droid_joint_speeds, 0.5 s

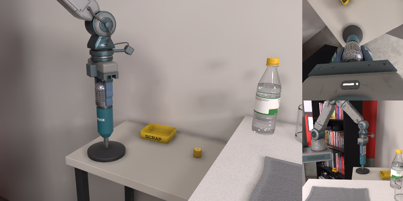R joints 47 28 1 106 -1 47 1, 398 -357 984, 0 0 -100, -73 -69 0, 51. Torso joints 550. Camera -397 -623 1260, 94 14 -32, 15 -99 1

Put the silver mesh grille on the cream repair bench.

[-0.10, 0.07, 0.03, -0.34, -0.01, 0.27, 0.03, 0.59, 0.000]
